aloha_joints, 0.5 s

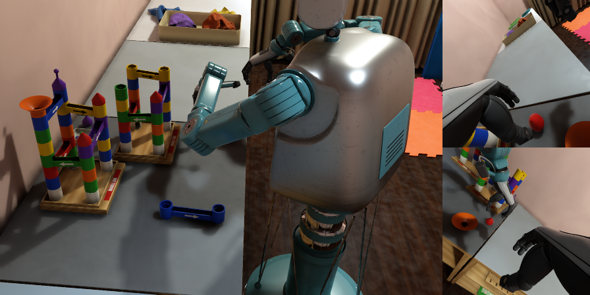R joints 69 73 -69 127 62 -55 28, 460 -251 899, 0 0 -100, 87 50 0, 57, tips 15 11 124, 21 82 126, 4 83 126. L joints 58 6 -59 87 22 -76 37, 548 -45 825, 0 0 -100, -91 42 0, 57, tips 15 -10 124, 21 -83 125, 4 -83 125. Torso joints 256. Base. Camera -381 1066 1663, 50 -66 -57, -78 -63 4
[1.004, 0.098, -1.037, 1.514, 0.386, -1.333, 0.643, 0.60, 0.015, -0.010, 0.124, 0.021, -0.083, 0.125, 0.004, -0.083, 0.125, 1.209, 1.268, -1.197, 2.216, 1.075, -0.966, 0.495, 0.59, 0.015, 0.011, 0.124, 0.021, 0.082, 0.126, 0.004, 0.083, 0.126, 0.256, 0.000, 0.000, 0.000]

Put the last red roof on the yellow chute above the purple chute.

[0.994, 0.097, -1.042, 1.505, 0.378, -1.317, 0.643, 0.60, 0.015, -0.010, 0.124, 0.022, -0.083, 0.126, 0.004, -0.082, 0.126, 1.208, 1.268, -1.197, 2.216, 1.075, -0.965, 0.495, 0.60, 0.015, 0.010, 0.124, 0.021, 0.082, 0.126, 0.004, 0.083, 0.126, 0.256, 0.000, 0.000, 0.000]
